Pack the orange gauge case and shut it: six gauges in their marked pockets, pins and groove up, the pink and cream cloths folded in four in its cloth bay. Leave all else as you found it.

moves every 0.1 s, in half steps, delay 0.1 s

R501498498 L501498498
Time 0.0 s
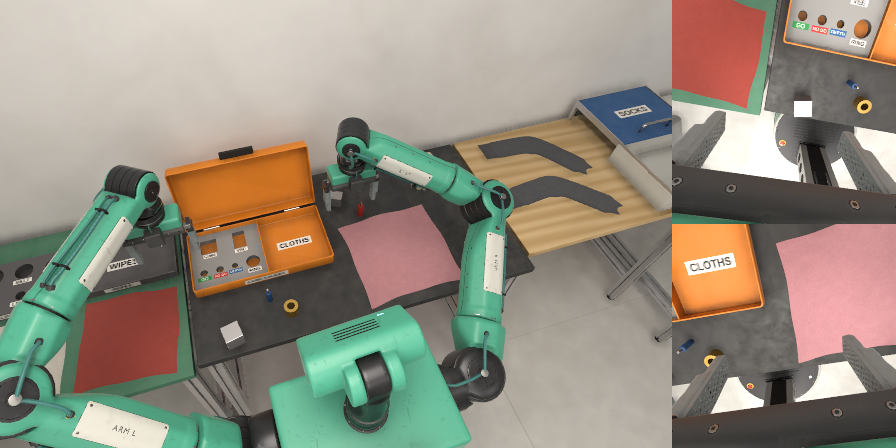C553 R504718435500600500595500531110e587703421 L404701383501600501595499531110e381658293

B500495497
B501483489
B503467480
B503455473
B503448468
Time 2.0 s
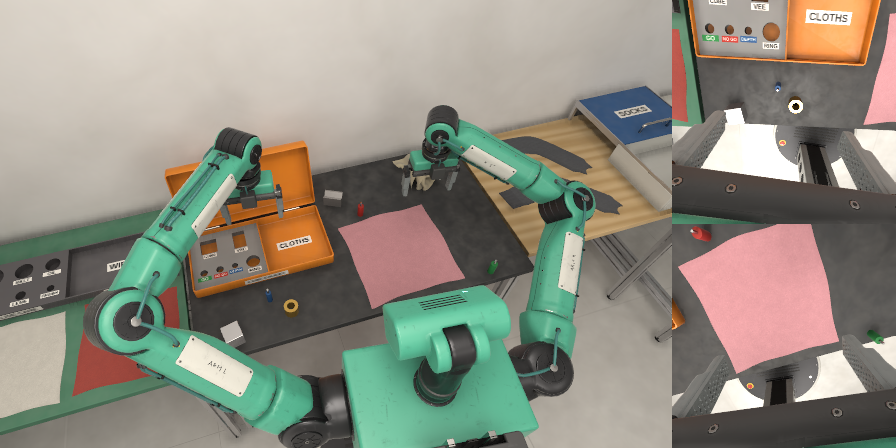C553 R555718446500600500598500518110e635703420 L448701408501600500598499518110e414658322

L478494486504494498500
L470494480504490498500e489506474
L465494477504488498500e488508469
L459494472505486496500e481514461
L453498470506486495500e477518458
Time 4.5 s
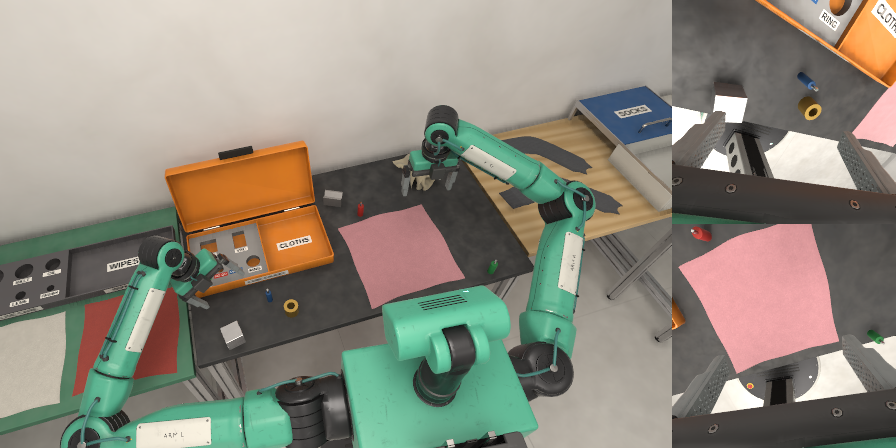C553 R555718446500600500598500518110e636703420 L429745385541591510574461554110e380733299

L571526515494514508500e500532584
L569522514494514511500e502526584
L564516511495514514500e507514585
L563512509496514515500e509504582
L558508509498514516500e510496574
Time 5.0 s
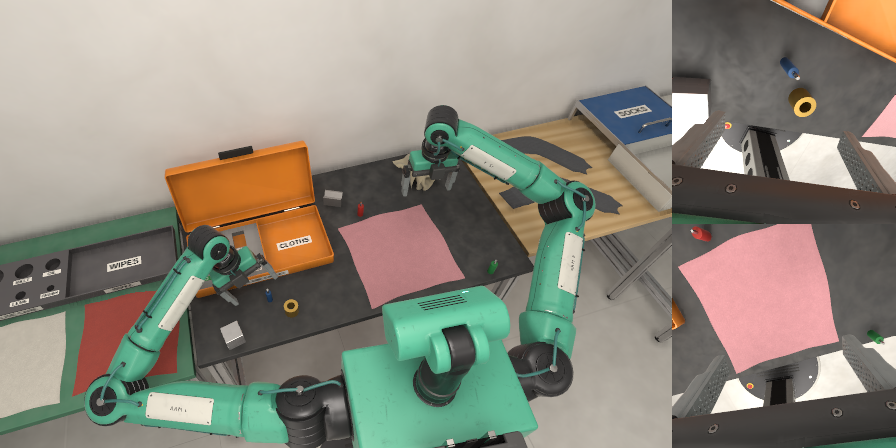C553 R555718446500600500598500518110e635703420 L448751390530596499586474544110e381738321

L554506505500514517500e514488572
L548504503501512518500e516488569
L543502502502510517500e514484558
L539500501502510517500e517478558
L532498501502508517500e514474548
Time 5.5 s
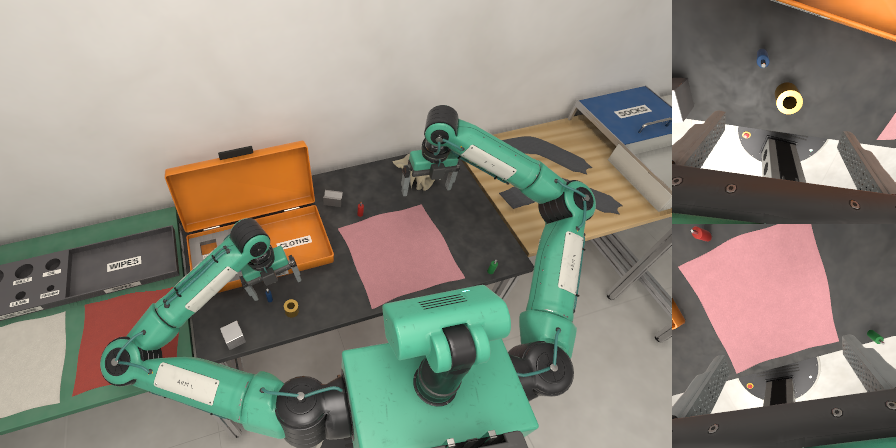C553 R555718446500600500598500518110e635703420 L459753391514599498593487535110e385734338

L526498499502506514500e512480541
L521498498503506512500e515480534
L517498498502506511500e513482530
L514496498501504508500e513488527
L510498500502502507500e508492519
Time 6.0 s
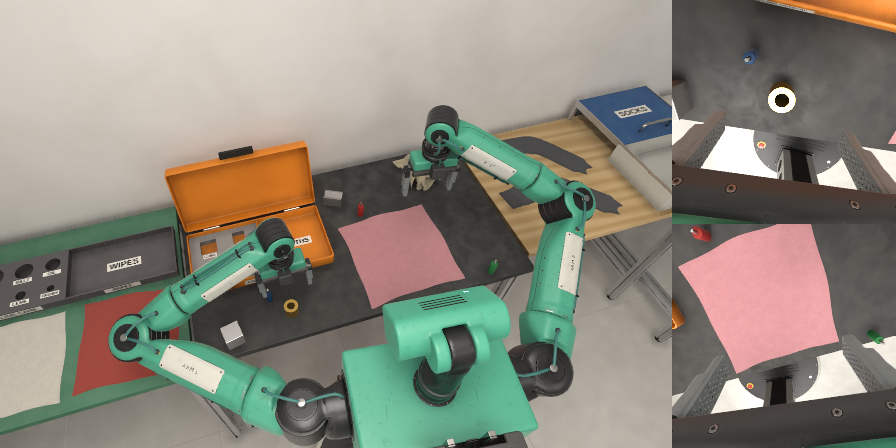C553 R555718446500600500598500518110e635703420 L464753391502600499595498530110e388728346

L506500499502502504500e506492509
hold
L502496497
hold
hold
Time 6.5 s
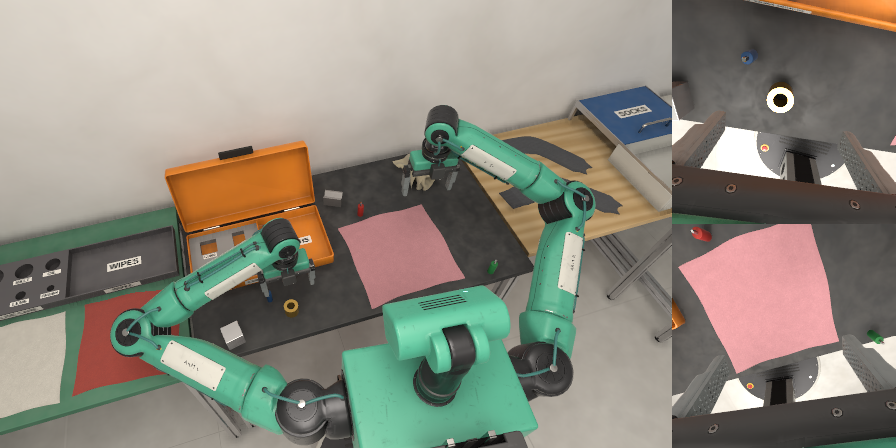C553 R555718445500600500598500518110e635703420 L465753391501600500596499530110e388727347

L501500498
hold
hold
L502498497
hold
hold
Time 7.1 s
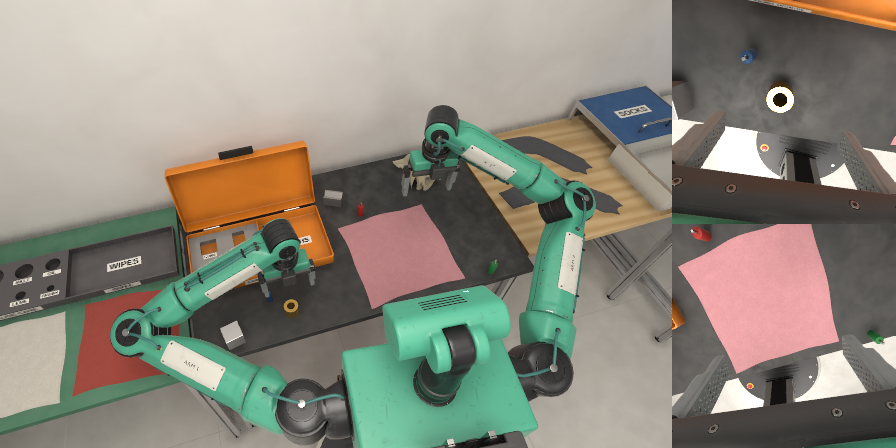C553 R555718446500600500598500518110e635703420 L465753391501600500596499530110e388727347

L503498500
hold
L501500498499500502460
L501518498500500503460e496496495
L501538498502500501464e495494486
L501550496
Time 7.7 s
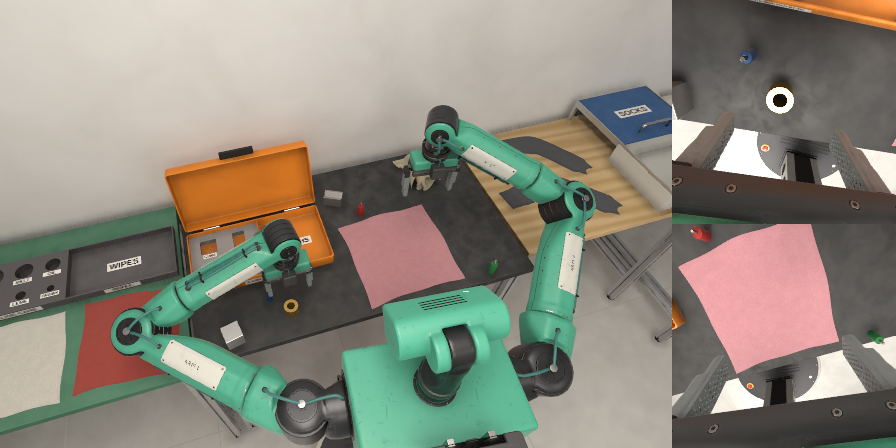C553 R555718446500600500598500518110e635703420 L466756391499600500596501530072e388726346

L500554497
L501546498
L501532498
L501514498
L501504498
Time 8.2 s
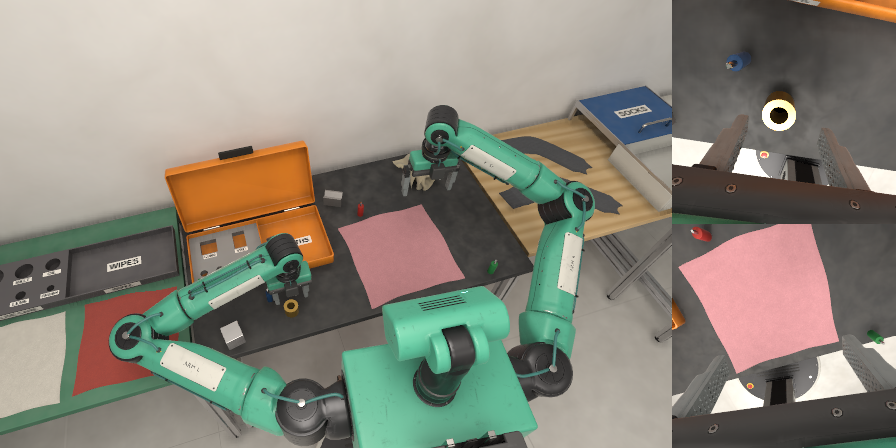C553 R555718446500600500598500518110e635703420 L465768391500600500596500530068e387731344

hold
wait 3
L501496498
hold
hold
hold
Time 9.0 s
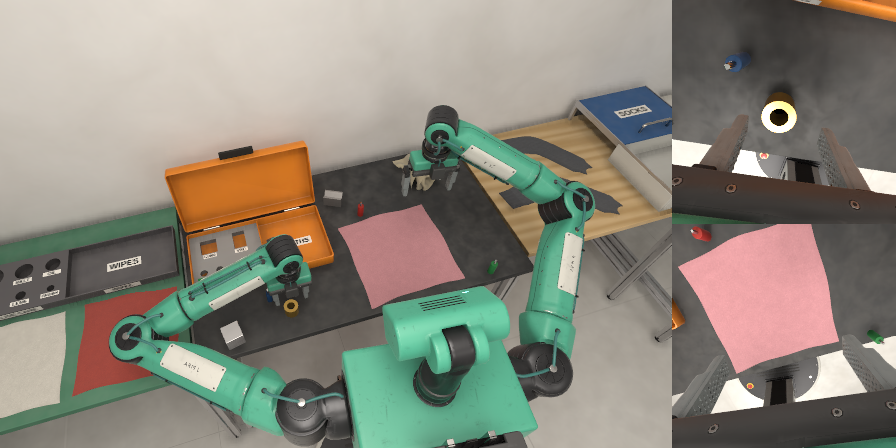C553 R555718446500600500598500518110e635703420 L465768391500600500596500530068e387731344

L499522494
L496546489
L494552491
L498544496
L501526498
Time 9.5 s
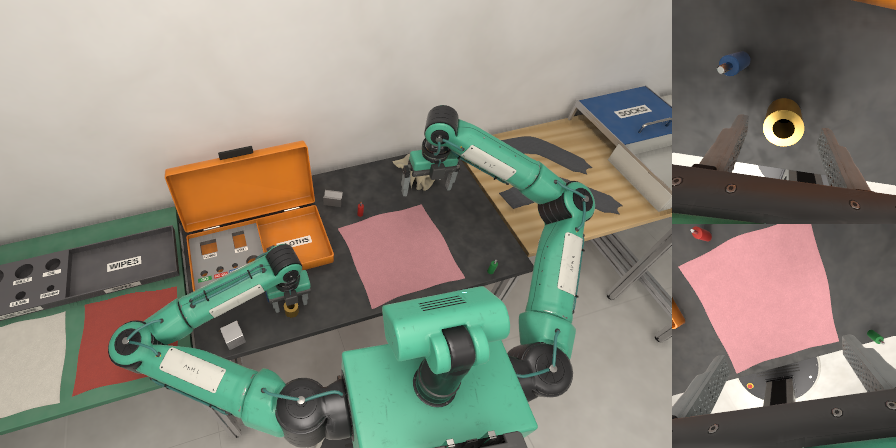C553 R555718445500600500598500518110e635703420 L464778390500600500595500530068e386735341

hold
hold
L501498498500500500460
L501500498500500500460
L501500498500500500460
